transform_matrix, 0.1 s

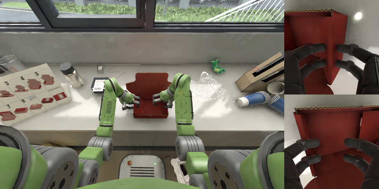R 470 -113 81, 0 32 -95, 1 95 32, 45, tips 18 -30 130, 18 31 130, -18 31 131, -18 -31 131. L 470 56 56, 1 -47 -88, -1 88 -47, 18, tips 19 16 130, 18 -18 133, -18 -18 131, -18 16 130. Base. Head 1 56. Camera 100 2 749, 56 1 -83, 2 -100 0
right matrix: -1.000 0.014 0.004 0.470 0.014 0.949 0.315 -0.113 0.001 0.315 -0.949 0.081; gripper: 0.045; thumb: 0.018 -0.030 0.130; index: 0.018 0.031 0.130; middle: -0.018 0.031 0.131; ring: -0.018 -0.031 0.131
left matrix: -1.000 -0.009 0.012 0.470 -0.013 0.884 -0.467 0.056 -0.006 -0.467 -0.884 0.056; gripper: 0.018; thumb: 0.019 0.016 0.130; index: 0.018 -0.018 0.133; middle: -0.018 -0.018 0.131; ring: -0.018 0.016 0.130
base: 0.000 0.000 0.000
head: 0.017 0.979

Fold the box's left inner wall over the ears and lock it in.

right matrix: -1.000 0.008 0.004 0.469 0.009 0.940 0.341 -0.112 -0.001 0.341 -0.940 0.072; gripper: 0.047; thumb: 0.018 -0.032 0.132
left matrix: -1.000 -0.010 0.010 0.471 -0.014 0.892 -0.451 0.056 -0.004 -0.451 -0.892 0.052; gripper: 0.016; thumb: 0.018 0.017 0.130; index: 0.018 -0.017 0.131; middle: -0.018 -0.016 0.131; ring: -0.018 0.017 0.130
